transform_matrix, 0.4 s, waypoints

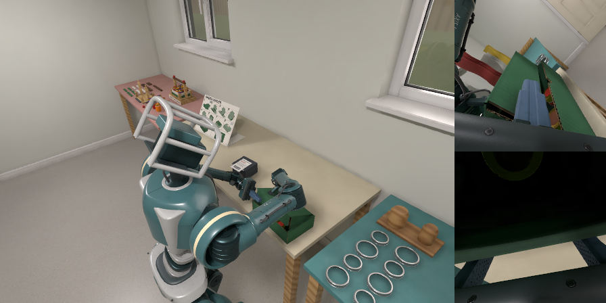R 610 16 858, 45 -1 -90, 4 100 0, 100. L 424 62 920, -4 -100 1, -44 1 -90, 0. Base. Camera -177 -657 1829, 44 71 -55, 82 -57 -8
right matrix: -0.895 0.035 0.445 0.610 0.032 0.999 -0.014 0.016 -0.446 0.002 -0.895 0.858; gripper: 0.100
left matrix: -0.899 -0.437 -0.035 0.424 0.034 0.010 -0.999 0.062 0.437 -0.899 0.006 0.920; gripper: 0.000
base: 0.000 0.000 0.000

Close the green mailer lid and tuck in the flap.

right matrix: -0.822 0.024 0.569 0.610 0.020 1.000 -0.014 0.017 -0.570 0.000 -0.822 0.858
left matrix: -0.899 -0.437 -0.033 0.426 0.033 0.007 -0.999 0.062 0.437 -0.900 0.008 0.911
